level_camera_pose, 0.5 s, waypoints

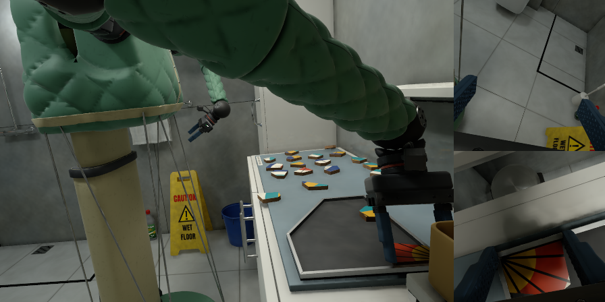R 265 266 368, -6 90 -43, -99 0 14, 71. L -206 182 1370, -84 55 1, -12 -20 97, 110. Camera 305, -2 20 98, 99 11 0
R566566342494590457401500514071 L448546593416555501488480597110

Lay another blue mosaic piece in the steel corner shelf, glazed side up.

R566559351494590457401499511076 L448546592
